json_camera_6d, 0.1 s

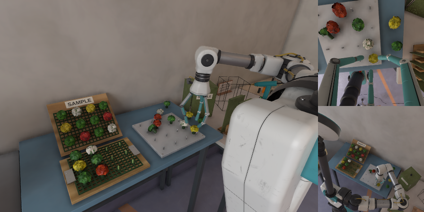R 163 72 827, -6 88 46, 100 6 2, 51, tips 0 -32 200, 28 16 200, -28 16 199. Base. Camera 1345, 6 -88 -47
{"arm": {"position": [0.163, 0.072, 0.827], "rotation": [0.013, -0.464, 0.886, 0.998, 0.062, 0.018], "gripper": 0.051, "thumb": [0.000, -0.032, 0.200], "index": [0.028, 0.016, 0.200], "middle": [-0.028, 0.016, 0.199]}, "base": [0.000, 0.000, 0.000]}

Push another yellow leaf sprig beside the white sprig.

{"arm": {"position": [0.168, 0.073, 0.833], "rotation": [0.005, -0.469, 0.883, 0.998, 0.052, 0.022], "gripper": 0.052, "thumb": [0.000, -0.032, 0.199], "index": [0.028, 0.015, 0.199], "middle": [-0.028, 0.016, 0.199]}, "base": [0.000, 0.000, 0.000]}
